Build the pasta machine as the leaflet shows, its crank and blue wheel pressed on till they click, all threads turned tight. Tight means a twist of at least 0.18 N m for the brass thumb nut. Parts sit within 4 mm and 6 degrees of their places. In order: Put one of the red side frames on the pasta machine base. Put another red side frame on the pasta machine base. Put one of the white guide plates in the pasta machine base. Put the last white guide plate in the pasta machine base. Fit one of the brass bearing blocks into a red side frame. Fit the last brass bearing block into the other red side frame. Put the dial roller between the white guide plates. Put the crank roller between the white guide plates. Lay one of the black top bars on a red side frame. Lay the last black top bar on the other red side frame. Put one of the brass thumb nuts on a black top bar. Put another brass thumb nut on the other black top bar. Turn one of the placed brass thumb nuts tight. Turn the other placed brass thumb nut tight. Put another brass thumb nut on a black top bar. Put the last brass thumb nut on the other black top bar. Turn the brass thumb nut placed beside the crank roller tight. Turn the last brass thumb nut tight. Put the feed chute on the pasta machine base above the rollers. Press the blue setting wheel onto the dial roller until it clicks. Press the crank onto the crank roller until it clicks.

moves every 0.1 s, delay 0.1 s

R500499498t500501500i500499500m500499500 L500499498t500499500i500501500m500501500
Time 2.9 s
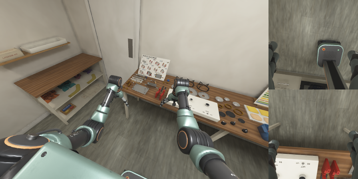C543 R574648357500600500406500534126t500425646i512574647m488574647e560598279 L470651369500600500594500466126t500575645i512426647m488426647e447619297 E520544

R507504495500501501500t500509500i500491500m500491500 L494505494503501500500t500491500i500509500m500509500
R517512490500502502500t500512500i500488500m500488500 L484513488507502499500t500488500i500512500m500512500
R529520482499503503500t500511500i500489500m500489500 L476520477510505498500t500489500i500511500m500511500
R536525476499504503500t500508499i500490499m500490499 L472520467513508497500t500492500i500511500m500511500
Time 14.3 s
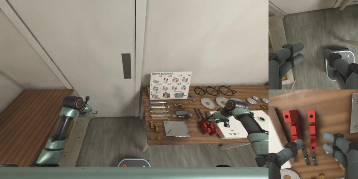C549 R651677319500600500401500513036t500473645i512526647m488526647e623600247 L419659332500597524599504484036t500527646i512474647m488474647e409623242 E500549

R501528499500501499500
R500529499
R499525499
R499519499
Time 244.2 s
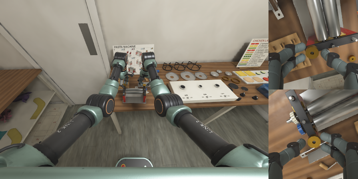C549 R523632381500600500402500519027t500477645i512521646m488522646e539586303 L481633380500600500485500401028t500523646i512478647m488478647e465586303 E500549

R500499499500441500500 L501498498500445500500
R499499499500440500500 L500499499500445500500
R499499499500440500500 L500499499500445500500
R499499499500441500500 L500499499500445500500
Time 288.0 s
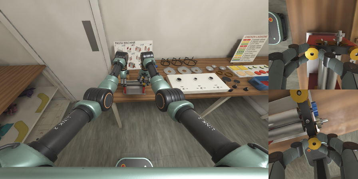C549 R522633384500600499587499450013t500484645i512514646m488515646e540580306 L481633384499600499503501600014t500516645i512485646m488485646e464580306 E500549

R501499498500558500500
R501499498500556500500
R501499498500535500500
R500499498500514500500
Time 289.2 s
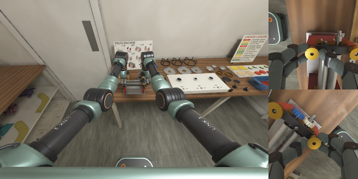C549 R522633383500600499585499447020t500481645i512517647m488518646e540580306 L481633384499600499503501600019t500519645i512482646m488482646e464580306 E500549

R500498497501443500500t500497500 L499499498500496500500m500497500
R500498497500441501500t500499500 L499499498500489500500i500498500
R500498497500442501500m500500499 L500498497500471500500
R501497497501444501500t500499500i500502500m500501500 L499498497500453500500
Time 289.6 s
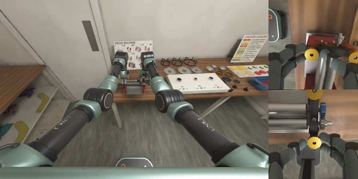C549 R522633383500600500593500536024t500478645i512519647m488520646e540581305 L481633384499600499474501596025t500522645i512479646m488479647e464580306 E500549

R501498497501445500500 L499498497501443500500m500499500
R501498497500445500500i500502500 L499498497501441500500t500501500i500499500
R501499497500445500500t500499500 L500498497501441500500
R501499498500446500500i500501500 L500497497501442500500
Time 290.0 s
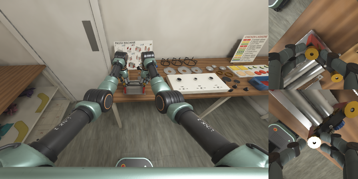C549 R522632383499600500549500587026t500477645i512521647m488521646e540582305 L481633383500600499416500554027t500522645i512479646m488478647e464581306 E500549

R501499498500445500500 L500497497501441500500
R501499498500445500500 L500498497500441500500
R501499498501445500500 L500498497500441500500
R501499498501445500500 L500498497500440500500
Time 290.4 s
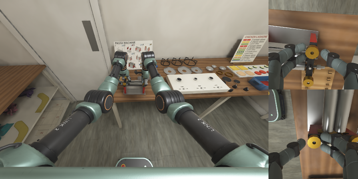C549 R523632383500600500473500596027t500477645i512522647m488521646e540582305 L481632383500600500404500472027t500523645i512479646m488478647e464582305 E500549

R501499498500444500500 L500499497500440500500
R501499498500444500500 L500499497500440500500
R501498499500445500500 L500499497500440500500
R501499499500446500500 L501499498500441500500
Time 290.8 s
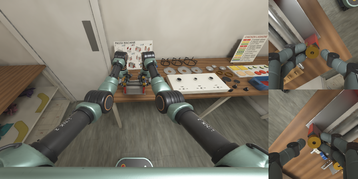C549 R523633383500600500412500548027t500477645i512522647m488521646e540582305 L481632383500600500459500409027t500523645i512479646m488478647e464582305 E500549

R500499499500445500500 L501499498500441500500
R500499499500445500500 L501498498501442500500
R500498499501445500500 L501498498501441500500
R500498499501446500500 L500499498500441500500
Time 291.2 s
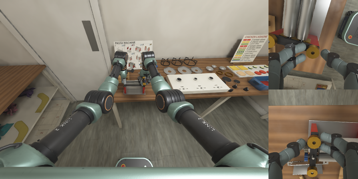C549 R523632383500600500404500471027t500477645i512522647m488521646e540581305 L481632383500600500541500409027t500523645i512479646m488478647e464583305 E500549

R500499498500445500500 L500499499500441500500
R499498499500444500500 L500499499500440500500
R499499499500445500500 L500499499500440500500
R499499498500445500500 L500498499500440500500
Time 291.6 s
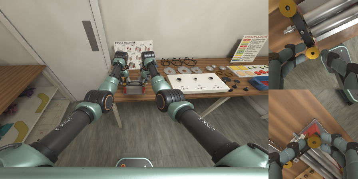C549 R523632384500600500453500412027t500477645i512522647m488521646e540580306 L482633383500600500596500471027t500523645i512479646m488478647e464582305 E500549

R500499497500447500500 L500498499500440500500
R500498497501465501500 L500499499501441500500
R500499498500485501500 L499499499501440501500
R500499498500497500500 L499499498500440500500
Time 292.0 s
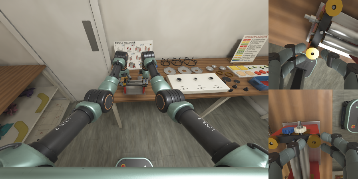C549 R522633384499600500503500400027t500477645i512522647m488521646e540581306 L482633383500600500584500554027t500523645i512479646m488478647e464581305 E500549

L499498499500441500500
L499499498500458500500
L500498498500480500500
L500499497
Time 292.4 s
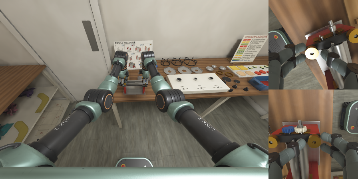C549 R522632384500600500503500400027t500477645i512522647m488521646e540581306 L481632384500600500540500592027t500523645i512479646m488478647e464581306 E500549

hold
Rt500501500i500498500m500499500 Lt500499500i500501500m500502500
Rt500505500i500495500m500496500 Lt500495500i500504500m500505500
L500499498501501500500
Rt500505500i500495500m500496500 L500499498501504500500t500495500i500504500m500505500
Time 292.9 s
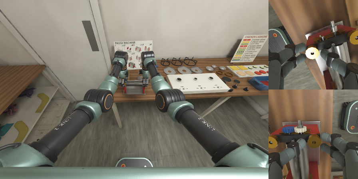C549 R522632384500600500503500400022t500480645i512519647m488519646e540581306 L481632384500600500540500592022t500520645i512480646m488481647e464581305 E500549

Rt500505500i500495500m500496500 L500499498500507500500t500500501i500504500m500505500
Rt500499500i500499500m500496501 L500499498500522500500t500499499i500500501m500501499
Rt500499500 L500499498500541500500t500490496i500506498m500507497
R501500498t500507498i500494498m500497499 L501499498500554500500t500482492i500512495m500512495
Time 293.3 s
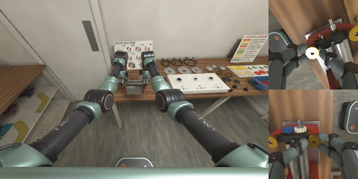C549 R522632384500600500503500400018t500481646i512517647m488516647e540581306 L482633384500600500560500580019t500519646i512482647m488484647e464581306 E500549

R501500498500501500500t500516494i500488496m500492496 L500498498500557500500i500512495m500513495
R501499498501503499500t500517493i500487495m500490495 L500498497500559500500t500486495i500510497m500512496
R501499498501507499500i500487495m500489495 L499498497501558500500i500510497
R501499498500522500500t500515494m500489496 L499498497501558500500t500484493i500512496m500513495
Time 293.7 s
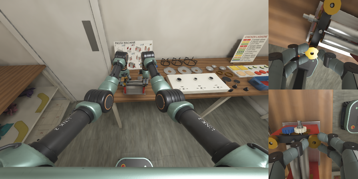C549 R522633384500600500500500400015t500484645i512515647m488515646e540581305 L482633383500600500599500511015t500516645i512484646m488485646e464582305 E500549

R502499498500542500500 L499498497500558500500t500481491i500513494m500515494
R502499497500554500500 L499498498500559501500t500480491m500515494
R502499497500557500500 L499498498500558500500i500513495
R502499497500558500500t500518492i500486494m500487495 L499498498500558500500
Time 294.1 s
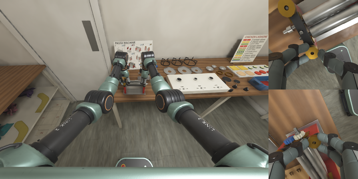C549 R523633383500600500444500417014t500484645i512515646m488515646e540581305 L482633383500600500575500434014t500516645i512485646m488485646e464582305 E500549

R501498497500559500500t500520491i500484494m500486494 L499498498500558500500
R501498497500558500500t500521490i500483493m500485494 L499498498500557500500
R501499497500559500500 L499498498500559500500
R501498497500558500500t500520491 L499498499500559500500
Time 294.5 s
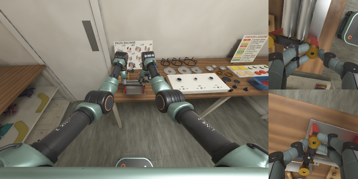C549 R523633383500600500401500486014t500484645i512515646m488515646e540582305 L481633383500600500502500400014t500516645i512485646m488485646e464582305 E500549

R500498497501559500500t500514494i500488495m500489496 L499498499501559500500
R500498497501558500500 L499498499501558500500
R500498497500557500500 L499498499500557500500
R500499497500558500500 L500498499500558500500
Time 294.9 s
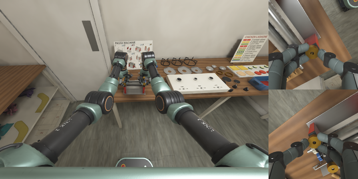C549 R523633383500600500423500564014t500484645i512516646m488515646e540583305 L481633383500600500428500431014t500516645i512484646m488485646e464583305 E500549

R500498498500559500500 L500498499500559500500
R500498498500558500500 L500498499500558500500
R500498498500559500500 L500498499500559501500
R500498498501559500500 L500498499500559501500
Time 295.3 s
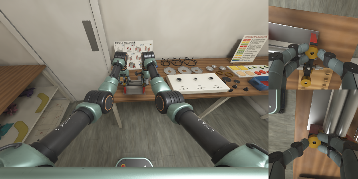C549 R523633383500600500506500600014t500484645i512516646m488515646e540582305 L481633383500600500402500517014t500516645i512484646m488485646e464582305 E500549

R500498498501559500500t500516493i500486495 L501498499500559500500
R500498498500558500500t500517492i500485494m500487495 L501497499500558500500
R500498499500559500500t500519491i500483493m500486494 L501497498500559500500
R500498499500558500500t500520491 L501498498500558500500
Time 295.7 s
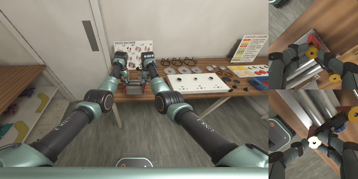C549 R522633383500600500572500569014t500484645i512515646m488515646e540582305 L481633383500600500440500580014t500516645i512484646m488485646e464581305 E500549

R501498499501557500500m500485494 L501498498500556500500
R501498499501558500500t500521490 L500497498501541500500
R501498499501559500500 L500497498501520500500
R501498499500558500500
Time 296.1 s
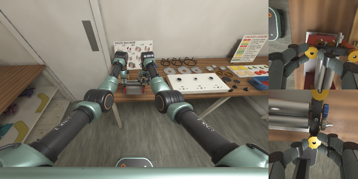C549 R522633383500600500600500495014t500484645i512515646m488515646e540582305 L482633384500600500502500600014t500516645i512484646m488485646e464581305 E500549

R501498499500559500500
R502498498500559500500
R502498498501558500500
R502498498501542500500
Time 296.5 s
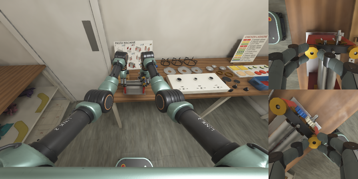C549 R522633383500600500563500422014t500484645i512515646m488515646e540581305 L482633384500600500503500600014t500515645i512484646m488485646e464581305 E500549

R501498498500519500500 Lt500482491i500514494m500516493
hold
Rt500520491m500486495
Rt500517493i500486495m500488496 Lt500483493i500513495m500514495
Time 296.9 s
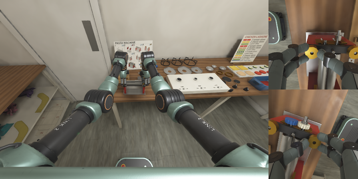C549 R522633383500600500539500408014t500484645i512515646m488515646e540581305 L482633384500600500503500600014t500515645i512484646m488485646e464581305 E500549

R501498497500497500500t500508497i500494498m500495498 Lt500492497i500506498m500507498
R501498497500493500500t500499500i500501500m500500499 Lt500501500i500499500m500499500
R501498497500477500500t500498500i500502500m500502500 Lt500502500i500498500m500498500
R500498497501457500500t500498500i500503500m500503500 Lt500503500i500497500m500498500
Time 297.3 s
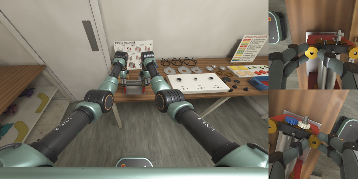C549 R522633383500600500553500415018t500482646i512517647m488516646e540581305 L482633384500600501503499600018t500517645i512482647m488483647e464581305 E500549

R500499497501445500500t500497500i500503500m500504500 L500499497500498500500t500503500i500497500m500497500
R500499497500442500500t500496500i500504500m500505500 L500499497500495500500t500503500
R500499497499440500500 L499500497500481500500
R500499497500440500500 L499499498500461500500t500502500m500498500
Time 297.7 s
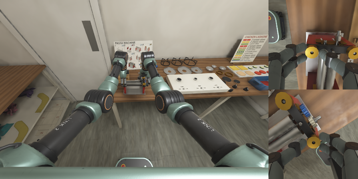C549 R522633383500600500595500469025t500478646i512520647m488520646e540582305 L481632384500600501497499600023t500520645i512479647m488480647e464582305 E500549

R500499497500439500500 L499499498500446500500t500502500i500499500
R500499497500439500500i500501500 L499499497500441500500
R500499497500441500500 L499499497500441500500
R501499497500441500500 L499499497500441500500t500501500m500499500
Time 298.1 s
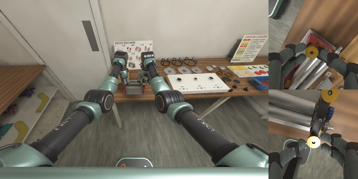C549 R522633383500600500580500560028t500477646i512522647m488522646e540582305 L481633383499600500422499563027t500522645i512478647m488479647e464582305 E500549

R501499497500440500500 L500499497500440500500
R501499498500440500500 L500499497500440499500
R501499498500440500500 L500499497501440499500
R501498498500442500500 L499499497501441500500
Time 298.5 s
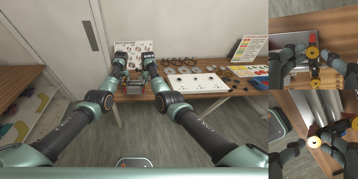C549 R523633383500600500516500599028t500477646i512522647m488522646e540583305 L481632383500600500400500492028t500523645i512478647m488478647e464582305 E500549

R501498498500441500500 L500499496500441500500
R502499498500441500500 L501498497500441500500
R502499498500441500500 L501499497500441500500
R501499499500440500500 L501499498500440500500
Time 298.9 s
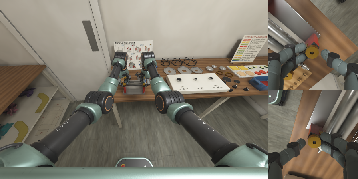C549 R523633383500600500437500577028t500477646i512522647m488522646e540583305 L481633383499600500440500420028t500523645i512478647m488478647e464583305 E500549

R500498499500441500500 L501499498500441499500
R500498499500440500500 L501498498501440499500
R500499499500441500500 L500499498500441500500
R500499499500441500500 L501499498500441500500
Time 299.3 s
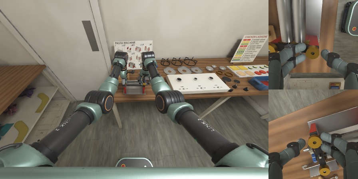C549 R523633383500600500400500503028t500477646i512522647m488522646e540582305 L482633383500600500522500402028t500523645i512478647m488478647e464582305 E500549

R500499499500441500500 L500498499500441500500
R500499499500441500500 L500499498500441500500
R500498499501440500500 L500499499501440500500
R499498498501439500500 L500499499501440500500
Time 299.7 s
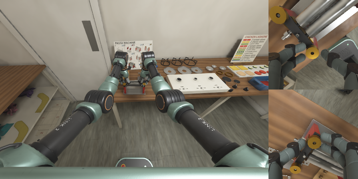C549 R523633384500600500432500427028t500477646i512522647m488522646e540581305 L482633383500600500587500451028t500523645i512478647m488478647e464582305 E500549

R499499498500440500500 L500499499500441500500
R499499498500452500500 L500498499500441500500
R500498498500474500500 L499498499501440500500
L499499499501440500500
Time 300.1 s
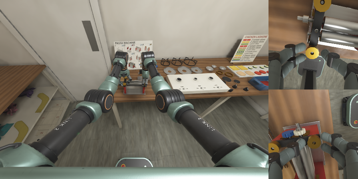C549 R523633384500600500500500400028t500477646i512522647m488522646e540581305 L482633383500600500594500534028t500523645i512478647m488478647e464581305 E500549

L499499498500441499500
R500499498 L499498498500448499500
L499498498500470500500
L500499498
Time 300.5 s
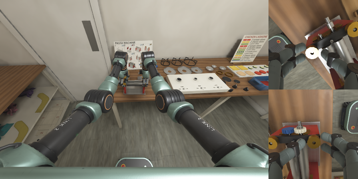C549 R523633384500600500502500400028t500477646i512522647m488522646e540581305 L482633383500600500543500590028t500523645i512478647m488478647e464581305 E500549

L500499498500498500500
hold
hold
Rt500505500i500495500m500496500 L500499498500501500500t500496500i500505500m500506500
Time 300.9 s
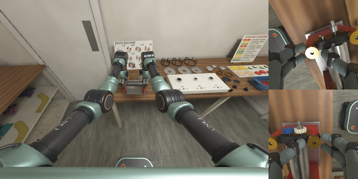C549 R523633384500600500502500400028t500477646i512522647m488522646e540581305 L482633383500600500540500592028t500523645i512478647m488478647e464581305 E500549

L500499499500502500500
Rt500505500i500495500m500496500 L500498499501504500500t500496500i500505500m500506500
Rt500505500i500495500m500496500 L500498498501510500500t500496501i500502500m500503500
Rt500501500i500495500m500496500 L500499498500529501500t500496500i500500499m500501499
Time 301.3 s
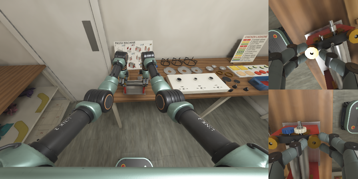C549 R523633384500600500502500400019t500481646i512517647m488518646e540581306 L482633384500600501546499589020t500519645i512482647m488482647e464581305 E500549

R501499498500501500500t500502499i500499499m500501500 L500499498500548501500t500497499i500504499m500504499
R501499498500504500500t500509496i500494497m500495498 L500499497500557500500t500490495i500511496m500510496
R500499498500508500500t500517493i500489495m500489496 L500499497500559500500t500487494i500514496m500514495
R500499498500524500500t500522490i500484494m500484494 L500498498500559500500i500511496
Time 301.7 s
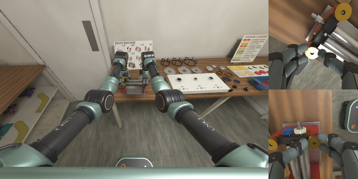C549 R523633384500600500496500400016t500483645i512515646m488517646e540581305 L482633383500600500594500534015t500517645i512485646m488484646e464582305 E500549

R501498498500544500500 L500498497500561500500t500486494i500511496m500513495
R501498497500556500500m500485494 L500498497500560500500t500483492i500513495m500515494
R501498497500559500500 L500498498500559500500t500482492i500514495m500516494
R501498497500560500500i500485494 L499498498500560500500t500481492
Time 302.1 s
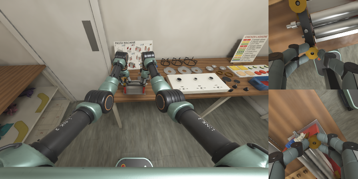C549 R523633383500600500432500427014t500484645i512514646m488516646e540581305 L482633383500600500588500452014t500516645i512485646m488485646e464582305 E500549

R501498497501560500500 L499498498500561500500t500481491
R500498497501560500500 L499498498500561500500
R500498497500560500500 L499498498500559500500t500480491
R500498497500560500500 L499498498500559500500
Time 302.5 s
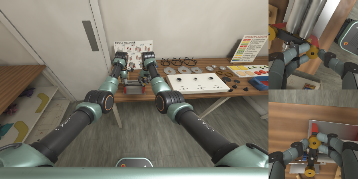C549 R523633383500600500401500515014t500484645i512515646m488516646e540583305 L481633383499600500510500401014t500517645i512486646m488486646e464582305 E500549

R500498497500559500500 L499498498500559500500
R500498498500559500500 L499498498500560500500
R500498498500559500500 L499498499500559500500
R500498498500559500500 L499498499500559500500
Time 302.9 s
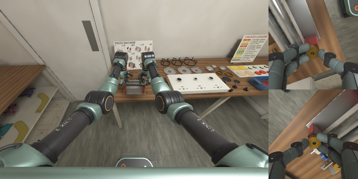C549 R523633383500600500438500578014t500484645i512515646m488516646e540583305 L481633383500600500439500421014t500517645i512485646m488486646e464583305 E500549

R500498498500559500500 L499498499500559500500
R500498498500560500500 L499498499500560500500
R500498498501560500500 L499497499500560501500
R500498498501559500500 L500497500500559501500
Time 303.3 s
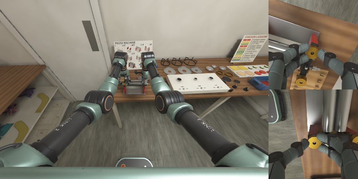C549 R522633383500600500528500596014t500484645i512515646m488516646e540583305 L481633383499600500400499504014t500516645i512485646m488485647e464582305 E500549

R500498498500560500500 L500498500500560500500
R500498499500560500500 L500498499500560500500
R501498499500560500500 L500497499501560500500
R501498498500559500500 L501497499501559500500
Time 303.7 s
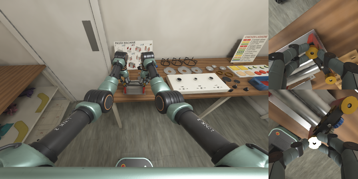C549 R522633383500600500586500551014t500484645i512514646m488516646e540582305 L481633383500600500430500571014t500516645i512485646m488485647e464582305 E500549

R501498498500559500500 L501498499500559500500
R501498498500560500500 L501498499500560501500
R501498498500560500500 L501497498501543501500
R501498498500560500500 L500497498501519500500
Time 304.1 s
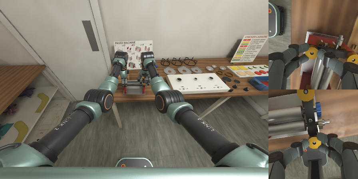C549 R522633383500600500595500470014t500484645i512514646m488516646e540582305 L481633383499600500499500600014t500516645i512485646m488485647e464581305 E500549

R501497498500560500500 Li500515494m500517493
R501497498500559500500
R501497498501547500500 L500498498500500500500
R501497497501525500500
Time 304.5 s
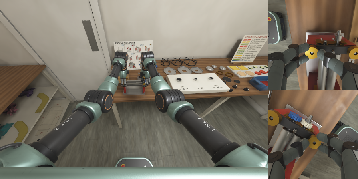C549 R522633383500600500545500411014t500484645i512514646m488516646e540581305 L481633383500600500503500600014t500516645i512485646m488485647e464581305 E500549

hold
R500498498500501500500
hold
hold
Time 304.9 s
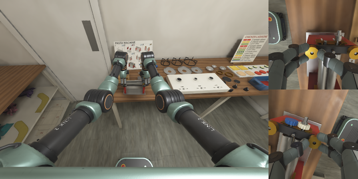C549 R522633384501600500539500408014t500484645i512514646m488516646e540581305 L481633384500600500503500600014t500516645i512485646m488485647e464581305 E500549

hold
R500497497500496500500t500510496i500492497m500492497 Lt500490496i500508497m500509497
R500497497500489500500t500499500i500499500m500499500 Lt500501500i500501500m500501500
R500498497500470500500t500499500i500501500m500502500 Lt500502500i500499500m500499500
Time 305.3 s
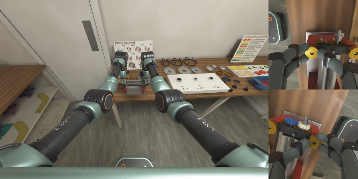C549 R522633383501600500545500411016t500483645i512515646m488517646e540581305 L481633384500600500503500600015t500516645i512484647m488484647e464581305 E500549

R500498497500452500500t500498500i500503500m500503500 L500498498t500503500i500498500m500498500
R500498497500443500500t500498500i500504500m500504500 L500498498501497500500t500503500i500497500m500497500
R500498497500440500500t500498500 L500499498500492500500t500504500i500495499m500495499
R500499497500439500500t500498499m500501500 L499499497500475500500m500495499
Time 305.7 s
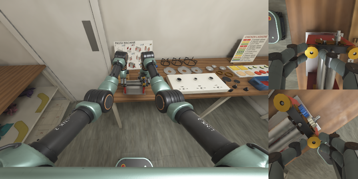C549 R522632383500600500594500466023t500480646i512519647m488520646e540582305 L482633384500600500497500600023t500520645i512480647m488480647e464581305 E500549

R500499497500441500500i500502500 L499498498500456500500i500496499m500497499
R500499497500440500500t500498500i500502500m500501500 L499499497500444500500t500501500i500499500m500499500
R501499497500442500500i500502500 L499499497500442500500
R501499497500440500500 L499499497500440500500
